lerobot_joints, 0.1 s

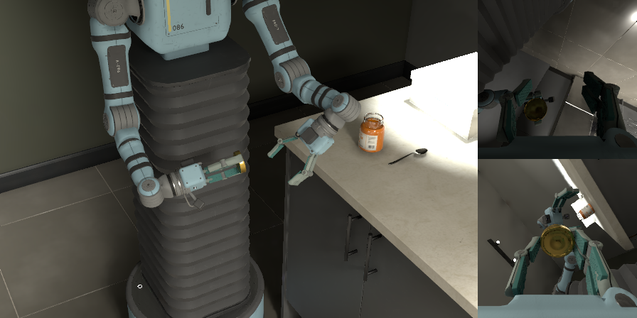R joints 13 6 59 107 -86 -158, 394 -33 121, 17 97 17, -61 24 -75, 59. L joints 34 6 65 50 -110 -61, 421 99 80, -20 -67 -71, 90 16 -41, 89. Torso joints 488. Camera 1754 -743 1186, -73 39 -57, 47 88 -1
{"right_j1.pos": 13.4, "right_j2.pos": 5.8, "right_j3.pos": 59.2, "right_j4.pos": 107.4, "right_j5.pos": -86.3, "right_j6.pos": -158.2, "right_grip.pos": 49, "left_j1.pos": 34.2, "left_j2.pos": 5.8, "left_j3.pos": 65.4, "left_j4.pos": 49.8, "left_j5.pos": -110.1, "left_j6.pos": -61.3, "left_grip.pos": 74, "t1.pos": 487.9}

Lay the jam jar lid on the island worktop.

{"right_j1.pos": 13.4, "right_j2.pos": 5.8, "right_j3.pos": 59.2, "right_j4.pos": 107.4, "right_j5.pos": -86.3, "right_j6.pos": -158.2, "right_grip.pos": 42, "left_j1.pos": 32.3, "left_j2.pos": 6.9, "left_j3.pos": 60.1, "left_j4.pos": 69.6, "left_j5.pos": -106.1, "left_j6.pos": -58.3, "left_grip.pos": 74, "t1.pos": 487.9}
